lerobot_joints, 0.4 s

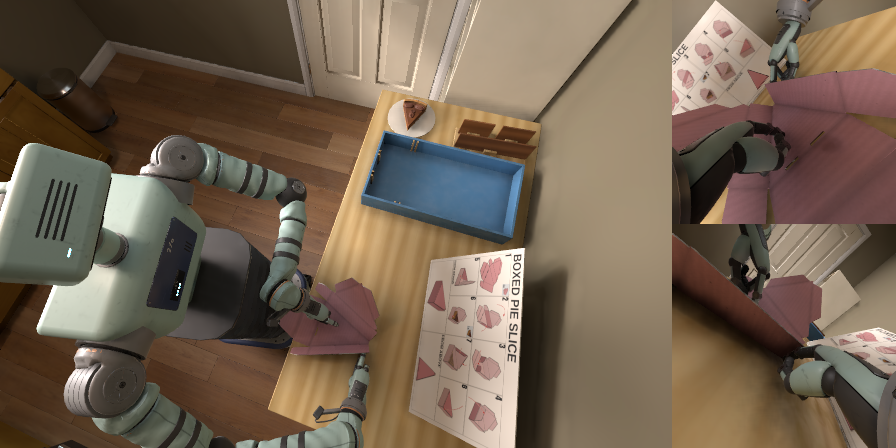R joints 34 39 -23 76 114 -74 -45, 523 -189 -2, 9 28 -96, 29 91 29, 0, tips 28 66 79, 24 92 102, 5 34 54. L joints 52 17 -69 108 50 -111 110, 392 -56 8, 0 0 -100, -98 22 0, 0, tips 28 -65 80, 24 -93 102, 4 -34 54. Torso joints 287. Base. Camera 505 -107 971, -10 33 -94, 99 11 -6
{"right_j1.pos": 33.8, "right_j2.pos": 38.7, "right_j3.pos": -23.3, "right_j4.pos": 76.5, "right_j5.pos": 113.6, "right_j6.pos": -73.6, "right_j7.pos": -44.6, "right_grip.pos": 0, "right_thumb_x.pos": 27.5, "right_thumb_y.pos": 65.8, "right_thumb_z.pos": 79.1, "right_index_x.pos": 24.2, "right_index_y.pos": 92.3, "right_index_z.pos": 102.0, "right_middle_x.pos": 4.9, "right_middle_y.pos": 33.5, "right_middle_z.pos": 54.1, "left_j1.pos": 51.7, "left_j2.pos": 16.9, "left_j3.pos": -68.7, "left_j4.pos": 107.5, "left_j5.pos": 49.8, "left_j6.pos": -110.9, "left_j7.pos": 110.2, "left_grip.pos": 0, "left_thumb_x.pos": 27.5, "left_thumb_y.pos": -65.3, "left_thumb_z.pos": 79.6, "left_index_x.pos": 24.2, "left_index_y.pos": -92.9, "left_index_z.pos": 102.0, "left_middle_x.pos": 4.3, "left_middle_y.pos": -33.7, "left_middle_z.pos": 53.8, "t1.pos": 286.8, "forward.pos": 0.0, "left.pos": 0.0, "turn_left.pos": 0.0}

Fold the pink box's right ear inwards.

{"right_j1.pos": 31.8, "right_j2.pos": 40.9, "right_j3.pos": -22.2, "right_j4.pos": 78.8, "right_j5.pos": 113.6, "right_j6.pos": -72.9, "right_j7.pos": -43.5, "right_grip.pos": 0, "right_thumb_x.pos": 27.6, "right_thumb_y.pos": 66.6, "right_thumb_z.pos": 78.9, "right_index_x.pos": 23.8, "right_index_y.pos": 92.3, "right_index_z.pos": 101.5, "right_middle_x.pos": 4.8, "right_middle_y.pos": 33.5, "right_middle_z.pos": 54.8, "left_j1.pos": 51.7, "left_j2.pos": 16.7, "left_j3.pos": -68.8, "left_j4.pos": 107.1, "left_j5.pos": 50.0, "left_j6.pos": -110.8, "left_j7.pos": 110.0, "left_grip.pos": 0, "left_thumb_x.pos": 27.8, "left_thumb_y.pos": -65.5, "left_thumb_z.pos": 80.0, "left_index_x.pos": 23.9, "left_index_y.pos": -89.6, "left_index_z.pos": 103.2, "left_middle_x.pos": 4.2, "left_middle_y.pos": -33.6, "left_middle_z.pos": 54.5, "t1.pos": 286.7, "forward.pos": 0.0, "left.pos": 0.1, "turn_left.pos": 0.0}
